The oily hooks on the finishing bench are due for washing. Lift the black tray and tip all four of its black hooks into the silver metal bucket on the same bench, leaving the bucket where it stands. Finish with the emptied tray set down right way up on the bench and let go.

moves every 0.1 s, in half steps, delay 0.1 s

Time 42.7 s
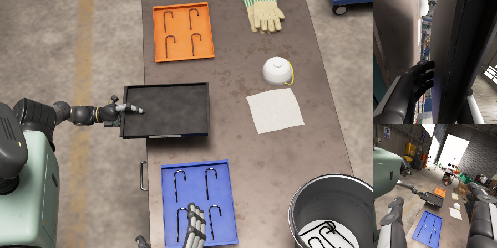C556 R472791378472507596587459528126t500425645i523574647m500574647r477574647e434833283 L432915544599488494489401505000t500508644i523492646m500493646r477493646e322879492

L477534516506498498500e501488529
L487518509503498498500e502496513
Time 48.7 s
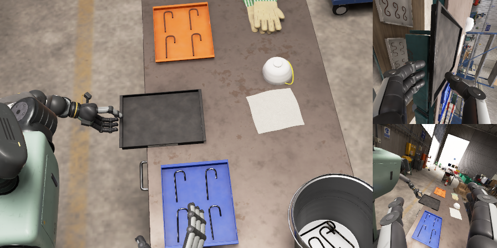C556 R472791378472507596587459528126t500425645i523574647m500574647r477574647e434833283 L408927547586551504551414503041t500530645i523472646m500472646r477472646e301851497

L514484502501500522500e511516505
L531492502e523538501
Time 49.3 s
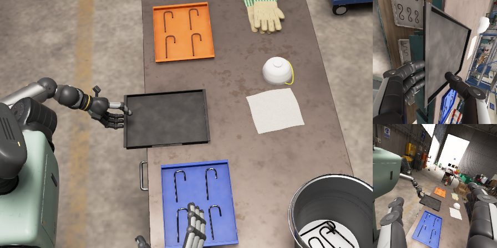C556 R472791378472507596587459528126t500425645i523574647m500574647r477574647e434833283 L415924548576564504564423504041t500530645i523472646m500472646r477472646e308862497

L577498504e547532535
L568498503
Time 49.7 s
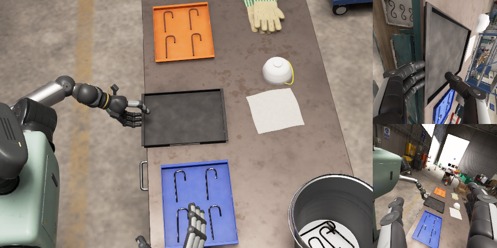C556 R472791378472507596587459528126t500425645i523574647m500574647r477574647e434833283 L434924549576564504564423504041t500530645i523471646m500472646r477472646e318871503

L508482501
L480466500
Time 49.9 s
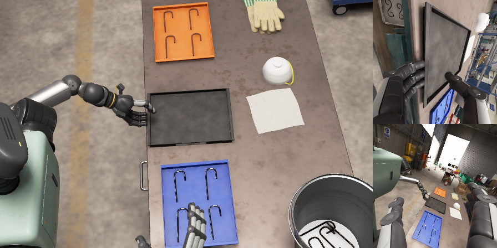C556 R472791378472507596587459528126t500425645i523574647m500574647r477574647e434833283 L438924549576564504564423504041t500530645i523471646m500472646r477472646e321872506

L466448497
L465434496
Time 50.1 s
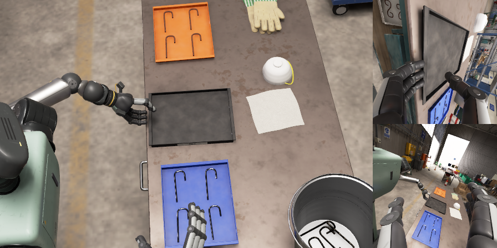C556 R472791378472507596587459528126t500425645i523574647m500574647r477574647e434834283 L437921549576564504564423504041t500530645i523471646m500472646r477472646e320870506

L470430497e474474499
L476432497e487488495
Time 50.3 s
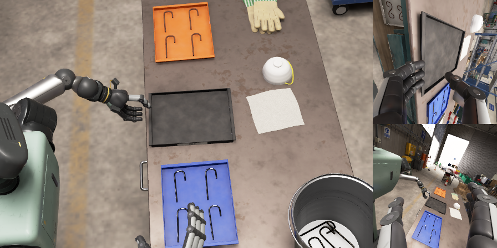C556 R471791378472507596587459528126t500425645i523574647m500574647r477574647e434834283 L433914549577564504564423504041t500530645i523472646m500472646r477472646e316866506

L483444500e500504493
L486454500e500502497
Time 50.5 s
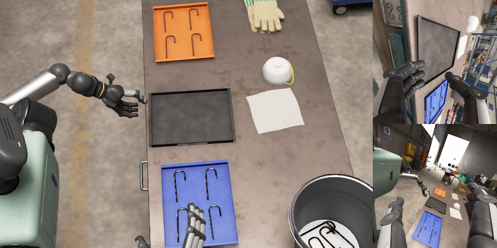C556 R472791378472507596587459528126t500425645i523574647m500574647r477574647e434833283 L431906548576564504564423504041t500530645i523471646m500472646r477472646e314865505

L490474500500500500500
hold
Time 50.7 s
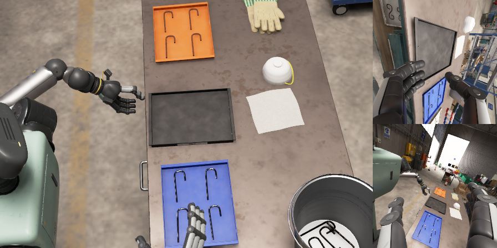C556 R472791378472507596587459528126t500425645i523574647m500574647r477574647e434833283 L430902549577564505564423504041t500530645i523471646m500472646r477472646e314865505

hold
hold
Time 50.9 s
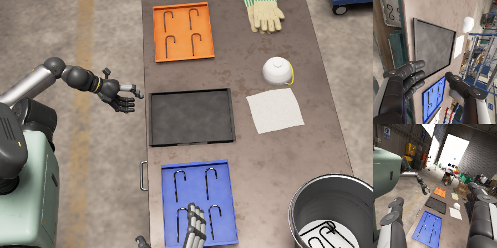C556 R472791378472507596587459528126t500425645i523574647m500574647r477574647e434833283 L429900548576564505564423504041t500530645i523472646m500472646r477472646e314865505

hold
hold
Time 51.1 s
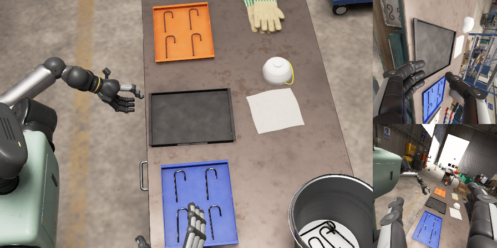C556 R472791378472507596587459528126t500425645i523574647m500574647r477574647e434833283 L429900548576564505564423504041t500530645i523471646m500472646r477472646e314865505

hold
hold
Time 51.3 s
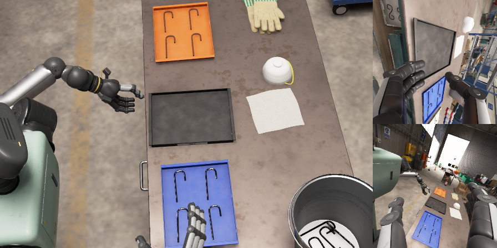C556 R472791378472507596587459528126t500425645i523574647m500574647r477574647e434833283 L429900548576564504564423504041t500530645i523471646m500472646r477472646e314865505

hold
hold
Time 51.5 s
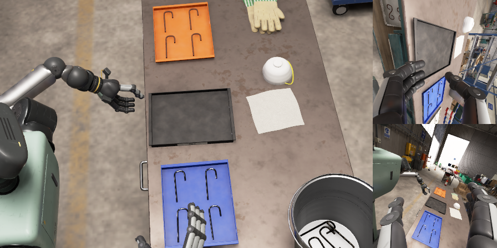C556 R472791378472507596587459528126t500425645i523574647m500574647r477574647e434833283 L429900548576564504564423504041t500530645i523471646m500472646r477472646e314865505

done
